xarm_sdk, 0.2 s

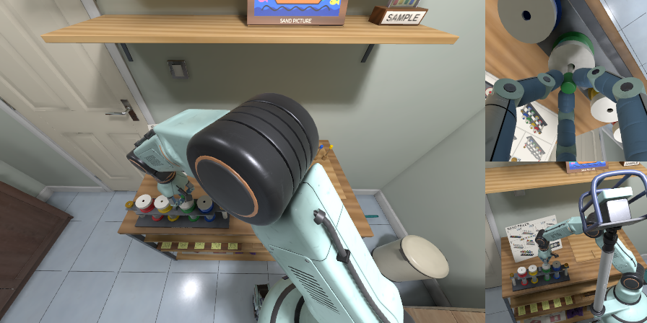R 341 435 213, 8 -4 -100, -34 94 -6, 12, tips 0 -12 147, 14 8 147, -13 8 146. Base. Head 0 50. Camera 45 210 768, 64 0 -77, 0 -100 0
arm.set_servo_cartesian([340.9, 434.9, 213.3, -176.3, 3.6, -160.1])
arm.set_gripper_position(73)
arm.move_thumb(0.0, -11.6, 146.9)
arm.move_index(13.6, 8.4, 146.5)
arm.move_middle(-12.6, 7.6, 146.3)
base.move(0.0, 0.0, 0.0)
head.move(0.0, 49.9)

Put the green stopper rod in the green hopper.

arm.set_servo_cartesian([340.9, 436.1, 197.4, -176.4, 3.7, -160.1])
arm.set_gripper_position(0)
arm.move_thumb(0.0, -7.9, 145.2)
arm.move_index(9.5, 6.3, 145.1)
arm.move_middle(-8.5, 5.3, 144.3)
base.move(-0.1, 0.2, 0.0)
head.move(-0.2, 49.9)
